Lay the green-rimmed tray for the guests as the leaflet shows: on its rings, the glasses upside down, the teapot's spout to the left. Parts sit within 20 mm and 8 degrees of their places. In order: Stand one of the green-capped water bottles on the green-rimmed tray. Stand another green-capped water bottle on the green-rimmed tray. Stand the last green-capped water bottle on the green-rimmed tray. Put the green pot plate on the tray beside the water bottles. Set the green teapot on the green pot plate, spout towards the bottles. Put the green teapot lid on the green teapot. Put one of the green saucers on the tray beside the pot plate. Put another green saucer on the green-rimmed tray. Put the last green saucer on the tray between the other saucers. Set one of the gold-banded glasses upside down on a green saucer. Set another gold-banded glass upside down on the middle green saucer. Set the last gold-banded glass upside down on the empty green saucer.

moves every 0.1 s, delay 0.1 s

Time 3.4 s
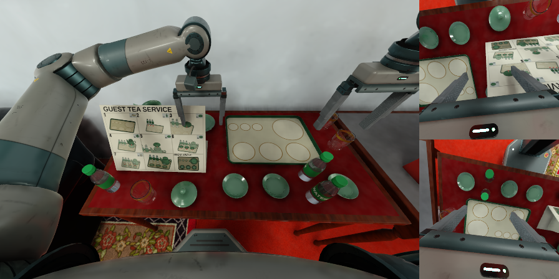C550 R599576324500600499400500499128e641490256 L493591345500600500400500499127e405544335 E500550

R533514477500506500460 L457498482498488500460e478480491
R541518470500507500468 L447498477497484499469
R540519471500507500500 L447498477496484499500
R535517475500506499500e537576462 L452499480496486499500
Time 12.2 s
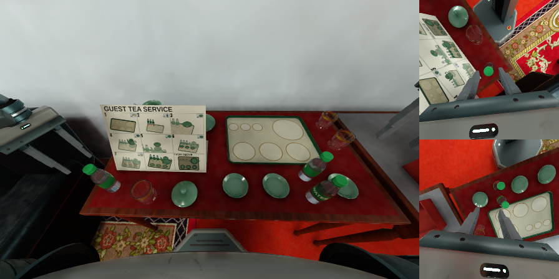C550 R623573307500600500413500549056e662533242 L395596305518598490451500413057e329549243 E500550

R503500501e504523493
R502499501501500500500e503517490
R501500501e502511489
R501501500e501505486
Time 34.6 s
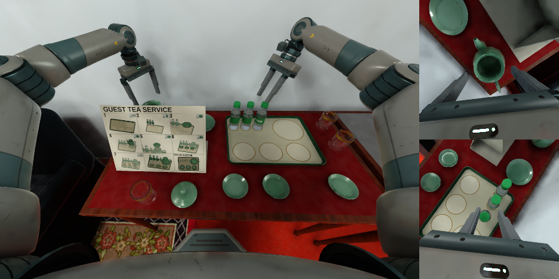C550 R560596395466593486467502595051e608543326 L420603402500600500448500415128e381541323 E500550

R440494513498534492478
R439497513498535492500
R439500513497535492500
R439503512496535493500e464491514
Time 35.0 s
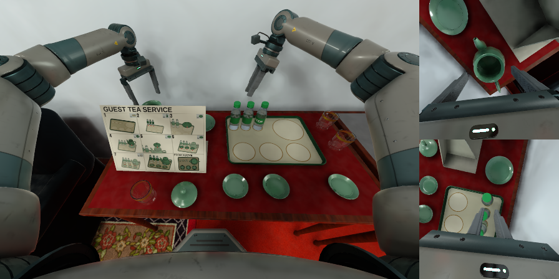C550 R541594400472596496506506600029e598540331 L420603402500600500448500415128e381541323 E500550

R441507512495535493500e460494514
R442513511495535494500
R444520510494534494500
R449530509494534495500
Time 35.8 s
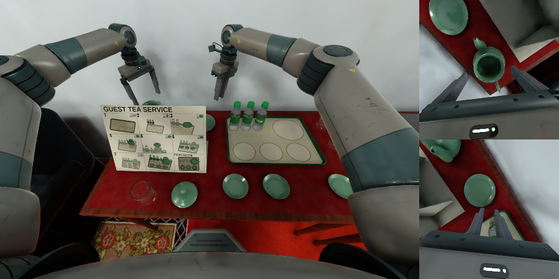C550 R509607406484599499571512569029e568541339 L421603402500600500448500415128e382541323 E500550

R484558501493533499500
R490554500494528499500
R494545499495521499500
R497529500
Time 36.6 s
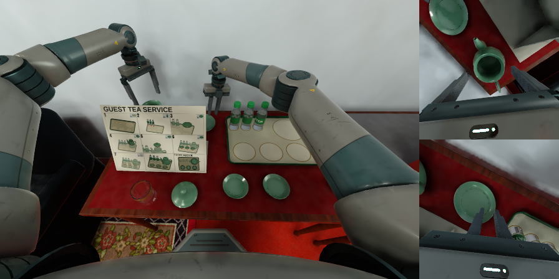C550 R503632407485599496595516527029e557556340 L421603402500600500448500415128e382541323 E500550

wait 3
R500501499
hold
hold
R499500499
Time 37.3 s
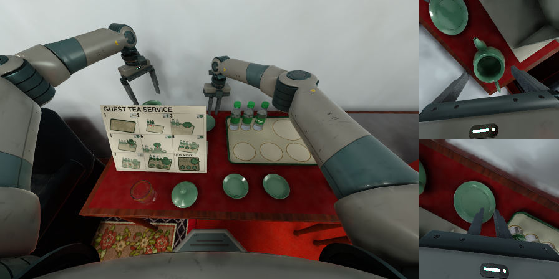C550 R503632407485599496595516527029e557556340 L421603402500600500448500415128e382541323 E500550

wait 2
R500515499
R501528499
R502536499
R501533500
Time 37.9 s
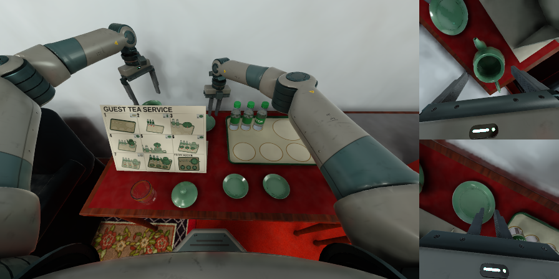C550 R503636407485599496595516527029e557558340 L421603402500600500448500415128e382541324 E500550

R501526500
R500519500
R500514499
R499509499
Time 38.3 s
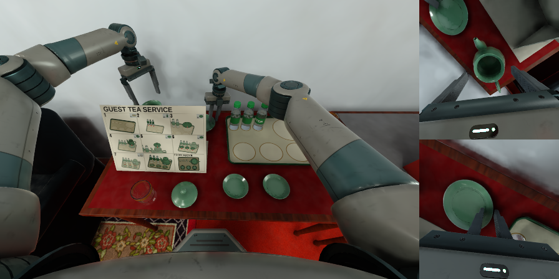C550 R504645407485599495595516527029e555563339 L421603402500600500448500415128e382541323 E500550

hold
R499505499500501500471
hold
hold
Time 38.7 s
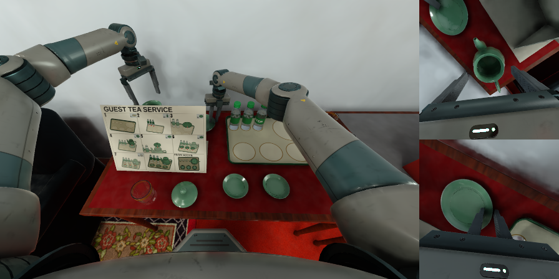C550 R504647408485599496595515527015e555564340 L421603402500600500448500415128e382541324 E500550

hold
R499503499
R499499499
R498493499
R497483498
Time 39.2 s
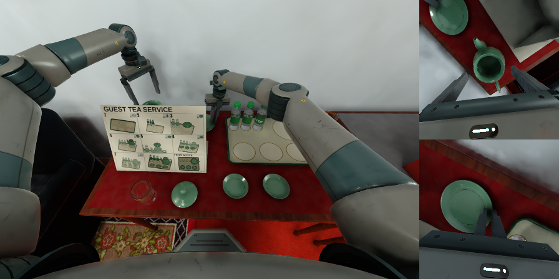C550 R504647407484599496595516526013e555564340 L421603402500600500448500415128e382541324 E500550

R494472498
R489462496
R484456495
R476451493
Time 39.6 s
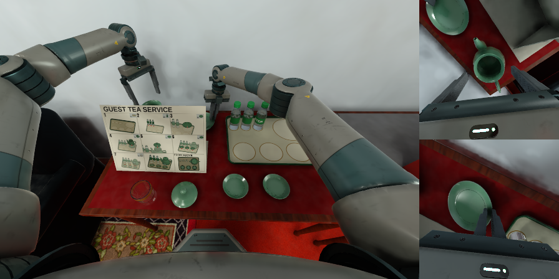C550 R502639407484599496595516526011e556560340 L421603402500600500448500415128e381541323 E500550

R471448491
R476444493500501499500
R487440495500503499500
R499435498500506499500
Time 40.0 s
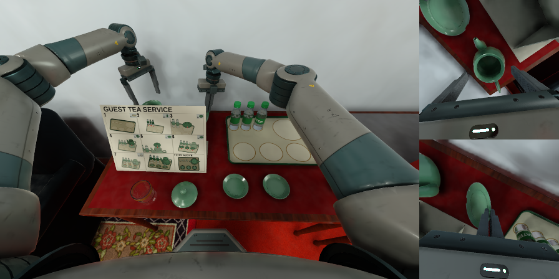C550 R494620405484599496595516526003e553548340 L421603402500600500448500415128e382541323 E500550

R506431498500508500500
R514429496500511500500
R521431495500512500500
R531436493500512500500
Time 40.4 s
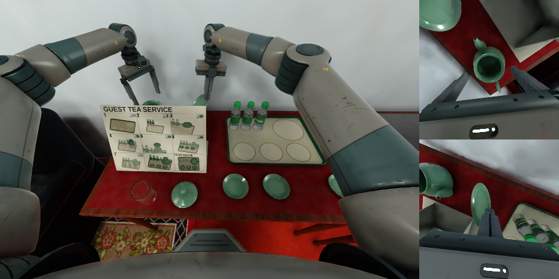C550 R497598404485599497597516517002e557535339 L421603402500600500448500415128e382541323 E500550

R541443492500512500500e554467489
R551453490500512500500e563472487
R558462488500512500500
R564471487500512500500
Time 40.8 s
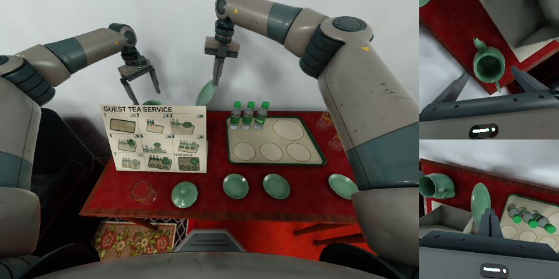C550 R508582402484599500599516505002e567526337 L421603402500600500448500415128e382541323 E500550

R567479486499511500500
R569484486499511500500
R569487486499511500500
R569487486500512500500
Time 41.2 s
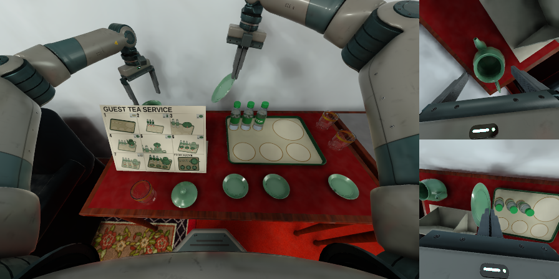C550 R532573398485599502598516491002e591521330 L421603402500600500448500415128e381541323 E500550

R569487486500512500500
R570488486500512500500
R570488486499512500500
R570488486500512500500
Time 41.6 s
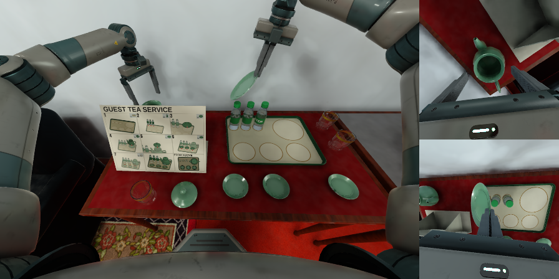C550 R552570395485599504597516479002e605520323 L420603402500600500448500415128e381541323 E500550

R569488486500512500500e549503466
R569488486500512500500
R569489486500512500500
R569496486500512500500
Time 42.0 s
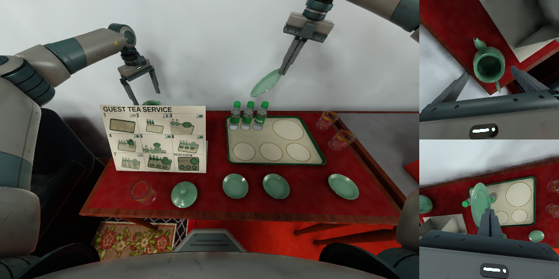C550 R575566391485599506593516466002e619519314 L420603402500600500448500415128e381541323 E500550

R568506486500512500500
R563522487500512500500
R557536488500512500500
R546550490500512500500
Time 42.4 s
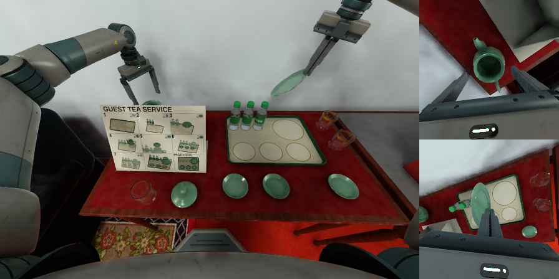C550 R598567387486599508587516454002e630521305 L420603402500600500448500415128e381541324 E500550

R536558492500511500500
R525565494500511500500e522533484
R518568496500512500500e518532486
R511569497500512500500
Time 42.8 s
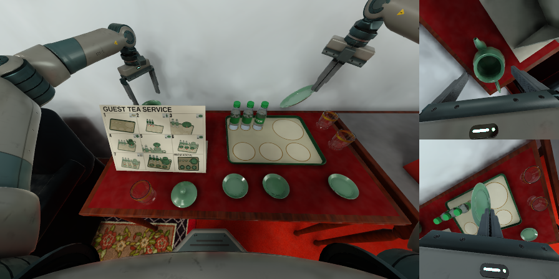C550 R612584385487599509581516443002e639531298 L420603403500600500448500415128e381541324 E500550

R507567497500511500500
R503559498500508500500
R501547498500506500500
R499530498
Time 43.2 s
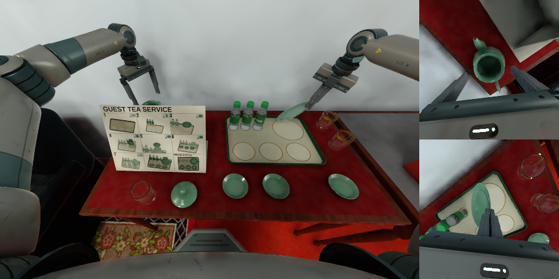C550 R615606384489599510573516433002e642539295 L420603402500600500448500415128e381541324 E500550

hold
hold
R498500499
hold
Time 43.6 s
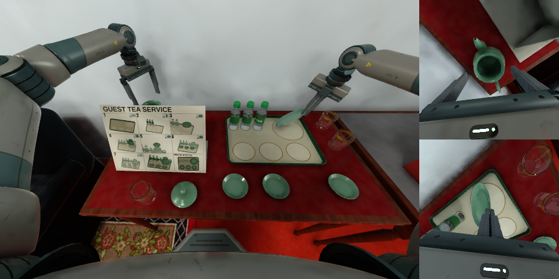C550 R616614384489599511571515431002e643542295 L420603402500600500448500415128e381541324 E500550

hold
R498511501 L498517500500501500500
R500522502 L497532500501502500500
R505532497 L496539500500503500500
R511537489 L497535500500504499500
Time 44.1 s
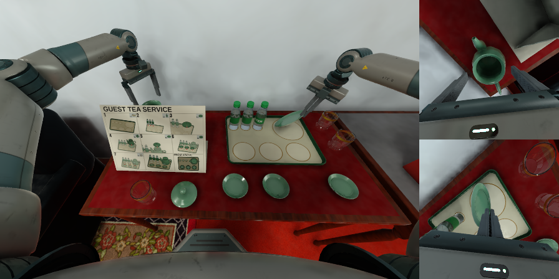C550 R616618385489599511571515431002e643543296 L420608403500600500447500415128e381543324 E500550

R515540483 L498526499
R516545480e511521486 L499519499
R514544483e507519489 L499514499
R509541488e503517495 L499511500500500500460
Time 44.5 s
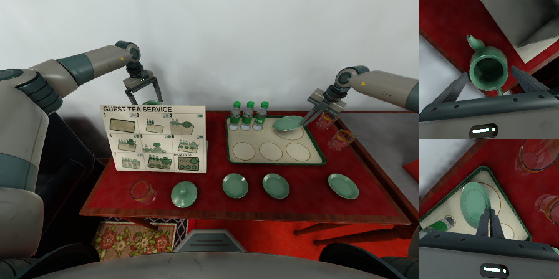C550 R621631381488599512571517431006e646549292 L419616403500600500444500417128e380548324 E500550

R506535491 L499507500501500500460
R503529494 L499503500501500500460
R501523495 L499502499501500500490
R499517497 L498502499500500500490
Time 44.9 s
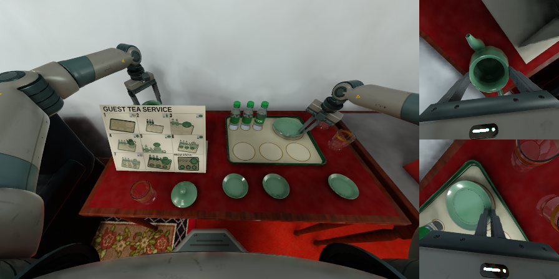C550 R624643378488599512571517431010e647553290 L419618403500600500444500417109e380549324 E500550

R499511498 L499502499500500500490
R498506498499500499520 L499500499
L499490499
L499478499500498500500
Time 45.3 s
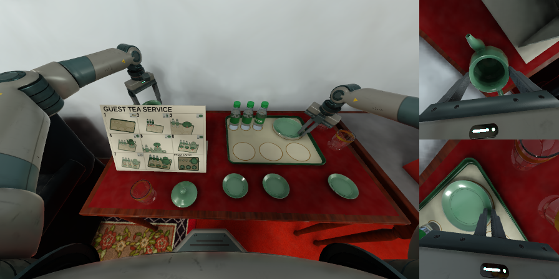C550 R624645378488599511571516431026e647554290 L420618403500600500445500417109e381549324 E500550

L499464499500488500500
L500456499501477499500
L502452499500468499500
R498500499 L503453499500465499500e518469506
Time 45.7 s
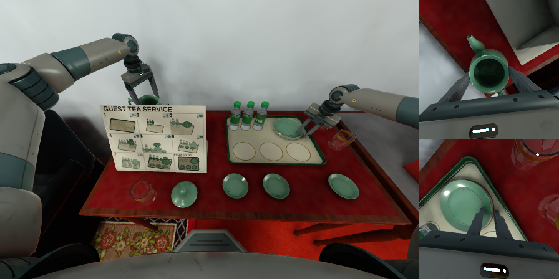C550 R624645378489599511571515431030e647554290 L420608403500600500458500409109e381545324 E500550

R498490499 L504454499500464499500e520469507
R498476499500499501500 L504455498501464500500e520469507
R498457498499493501500 L506455497501463500500e522472508
R497442494497486501500 L506455496500463500500e525471508
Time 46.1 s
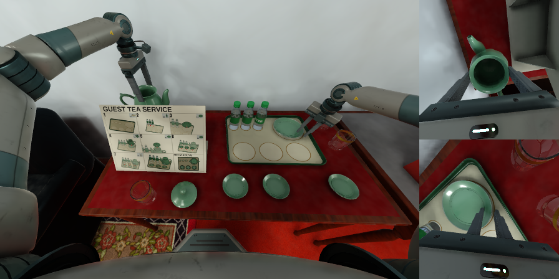C550 R624639378488599510572515432030e647551289 L421592402500600500503500400109e382535323 E500550

R495433490495480501500 L509457496500463500500e528473509
R494429486494476501500 L511458497500464500500e530473509
R493428481494475500500 L514459496501464500500e530472509
R492428476494474500540 L517460496501464500500e532472508
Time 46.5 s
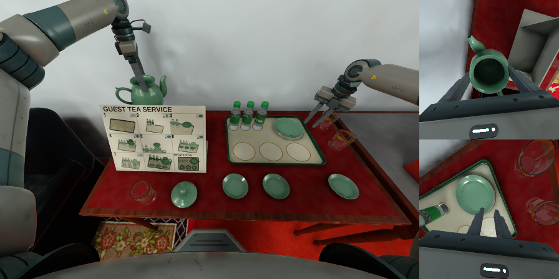C550 R623620375486599503584513448030e647546289 L424580402500600500539500408109e385530324 E500550

R491430470493474499540 L519461494501464499500e533472509
R489433464493474499540 L522463493501463499500e535473509
R487436459493474498540 L526466493500464500500e538474508
R486439455493474498540 L529470492500464500500e540476509
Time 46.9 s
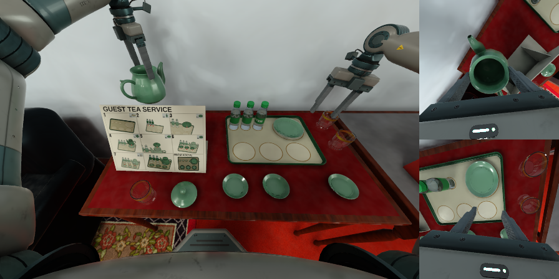C550 R621598366488599493596510473088e647538289 L431568400500600500573500431109e389522324 E500550

R486443450493474498525 L532474492500464500500e542478510
R485447447493474497500 L535478491500463500500e542481509
R484449444494474497500e507480479 L537483491501463500500e542482509
R484450444494474496500e506473476 L539487490501464500500e542484509
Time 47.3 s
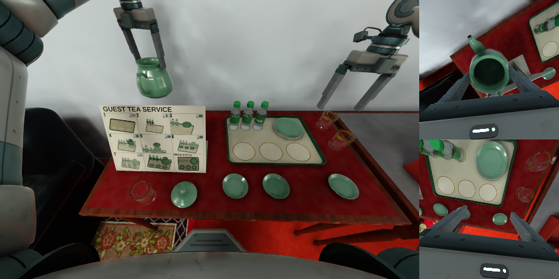C550 R617579350494599484600506502128e647531285 L442560398500600500594500466109e395516325 E500550

R485453446494476497500e505468473 L538491490501466500500e543485509
R485455449495477497500e503467472 L536493490500468500500e543487509
R486457451495478496500e501463469 L535495491500468500500e544488509
R486457452496478496500e498459466 L536495490500467499500e545489509
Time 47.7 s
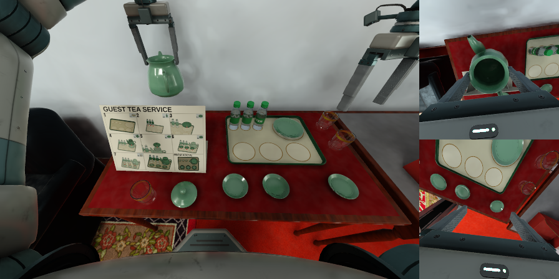C550 R612563332505598478595502532128e647516276 L456557395500600500600500509109e402512326 E500550

R486459454496480496500e497460465 L537495490500466500500e547489507
R487463459497484497500e498468466 L539495489500465500500e550489507
R490473470498490498500e500481473 L540495489500465500500e552488507
R494485482e504495482 L541495490500464500500e553489505
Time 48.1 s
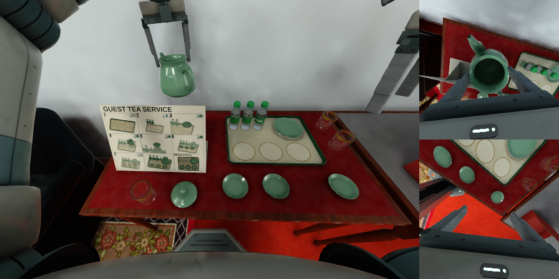C550 R609551320513596477587500549128e645503269 L467556393500600500591500542109e408510327 E500550

L541496490500464500500e555489505
L540495491500463500500e556489504
L541495490500464500500e558490503
L540495489501464500500e559490502
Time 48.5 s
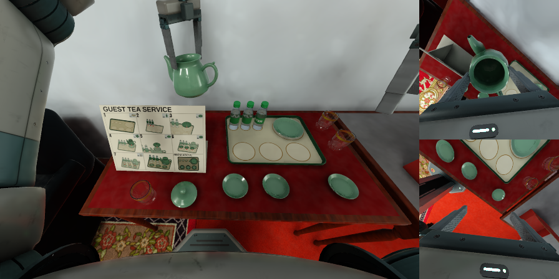C550 R608549317514596476586500551128e643498265 L482555390500600500562500578109e419506328 E500550

R498499499500500500500 L539495489501466500500e560492501
L537496489500471500500e561495501
L530496491500480500500e556496500
L518497494500489500500e547498500
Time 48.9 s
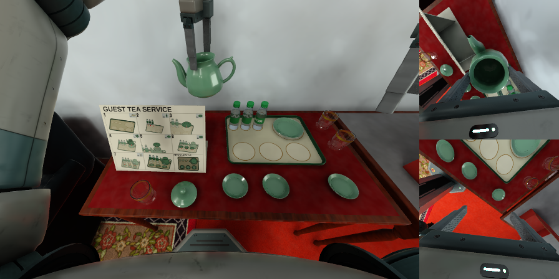C550 R608549317514596476586500551128e643498266 L494554388500600500534500594109e426504328 E500550

Le537499500
hold
hold
R497500499
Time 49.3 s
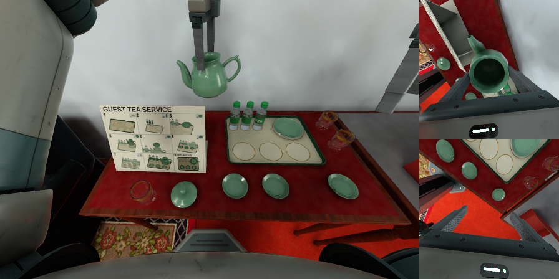C550 R608549317514596476586500551128e643498266 L497554387500600500528500596109e430503328 E500550

hold
B499496500
B498489500
L499499497500499500500 B497479500
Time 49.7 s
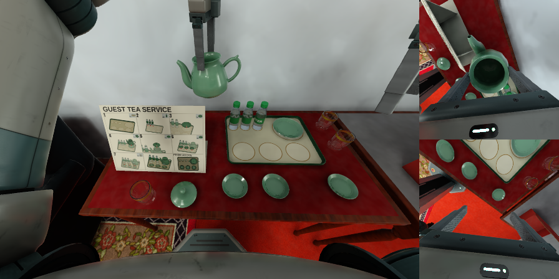C550 R609549317514596476586500551128e644498266 L497554387500600500528500596109e431503328 E500550

B496471500
B494463500
B493457501
L498498499 B492451501
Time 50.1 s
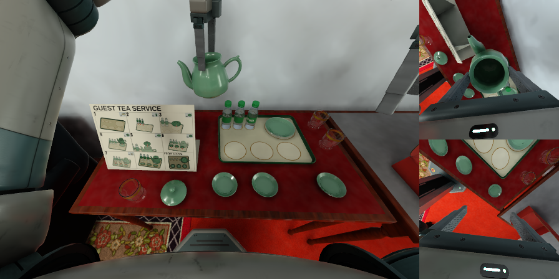C550 R610548317514596476586500551128e647498267 L499553387500600500528500596109e435503329 E500550

B491448502
B491442500
B490436499
B490433499
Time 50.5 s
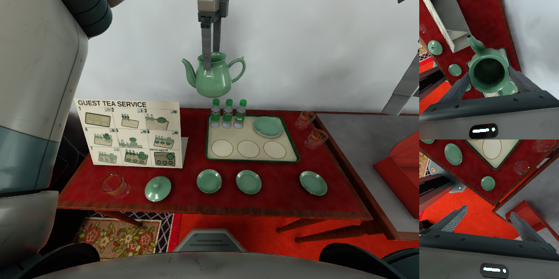C550 R615549317514596476586500551128e653502263 L504554387500600500528500596109e445503328 E500550

B489433501
B489434501
B489436501
B491439501
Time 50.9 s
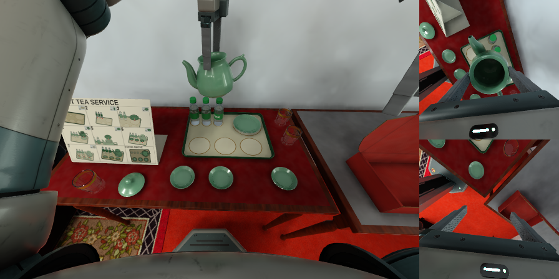C550 R614548317514596476586500551128e652501264 L503553387500600500527500596109e443503328 E500550

B491442500
B492446500
B492451500
B493458501
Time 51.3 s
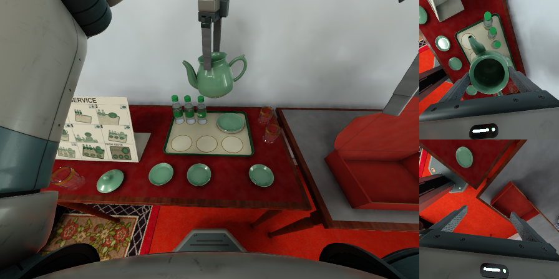C550 R614549317513596476586500551128e651501264 L503553387499600500528500596109e442503328 E500550

B494466500
B496474500
B497482500
B499490500
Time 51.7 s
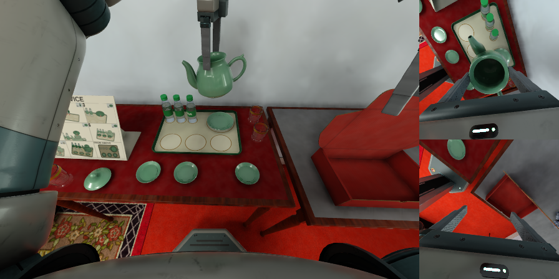C550 R614549317514596476586500551128e651501264 L503553387500600500527500596109e442503328 E500550

hold
hold
hold
hold
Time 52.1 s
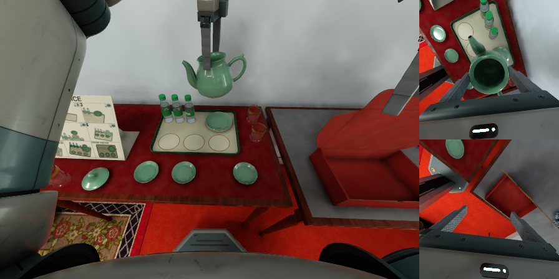C550 R614548317514596476586500551128e652501264 L503554387500600500527500596109e443503328 E500550

hold
hold
hold
hold
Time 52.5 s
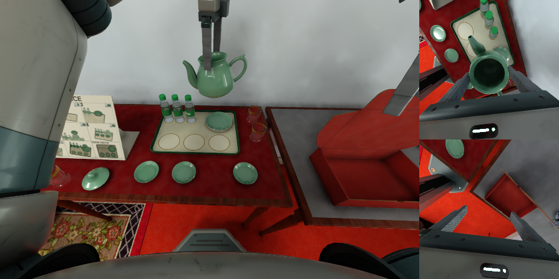C550 R615549317514596476586500551128e652501264 L503553387500600500528500596109e443503328 E500550

hold
L501490501
L504487505
L508500513
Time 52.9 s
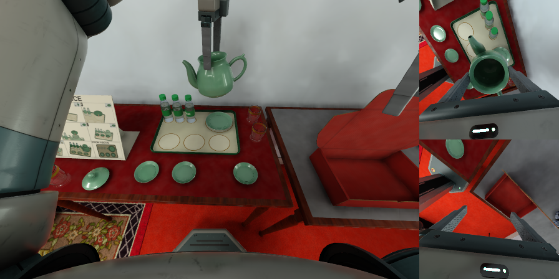C550 R615548317514596476586500551128e652501264 L504553388500600500527500596109e444502328 E500550

L511521521
L513543525
L513553527
L512558524
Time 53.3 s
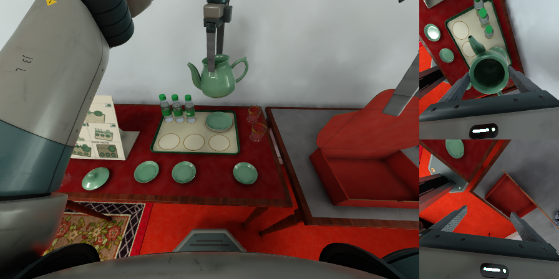C550 R615549317514596476586500551128e652501264 L508562396500600500527500596109e454510331 E500550

L511560521
L509562517
L507563514
L505563510
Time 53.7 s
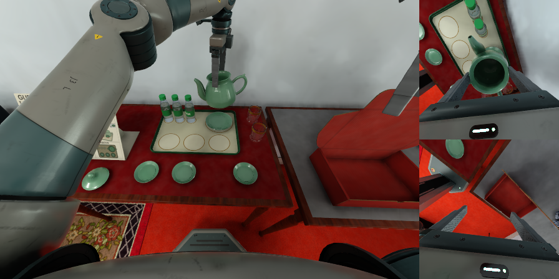C550 R615548317514596476586500551128e652501264 L512583403500600500528500596109e460523334 E500550

L503560506
L502552503
L501541500
L500525499
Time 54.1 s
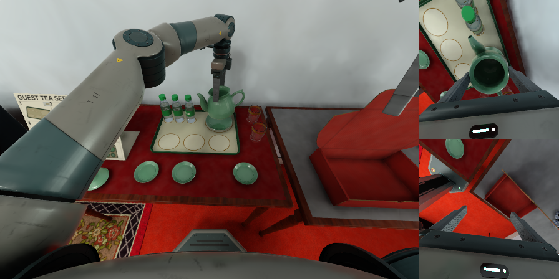C550 R614548317514596476586500551128e652501264 L513600405500600500527500596109e461532336 E500550

hold
hold
hold
hold
hold
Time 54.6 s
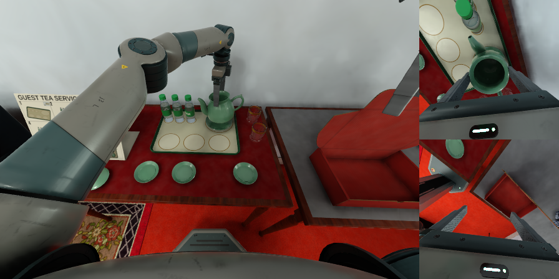C550 R615548317514596476586500551128e652501264 L513606406500600500527500596109e462536337 E500550

L498496497
L498495496
L498494496
hold
hold
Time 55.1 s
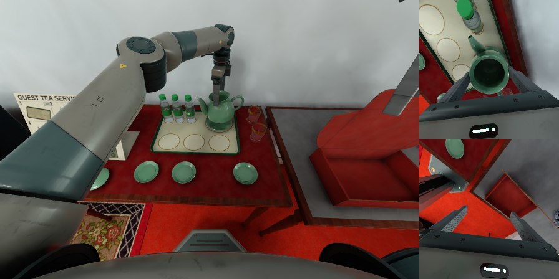C550 R615548317514596476586500551128e652501264 L513605405500600500527500596109e461535337 E500550

hold
L497506498
L495514498
L495520498
L496519498499501500500
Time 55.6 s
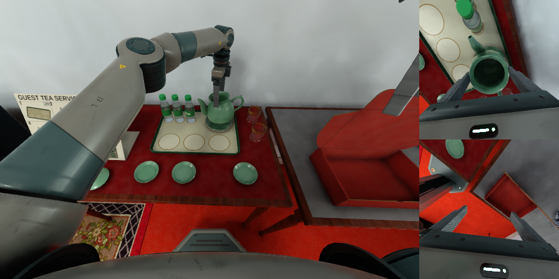C550 R615548317514596476586500551128e652501264 L512608405500600500527500596109e459537337 E500550

L498514498
L500510497
L501506497
L503503497
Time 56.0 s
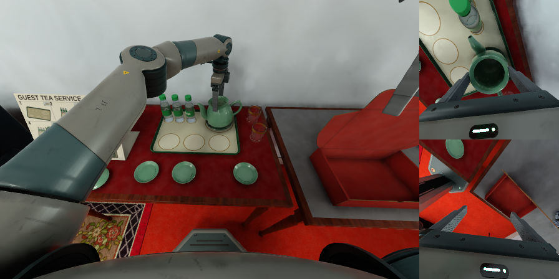C550 R615548317514596476586500551128e652501264 L512614405500600499528501596109e460540337 E500550

L505503496
L506504496
L505504497
L502505497501500499519
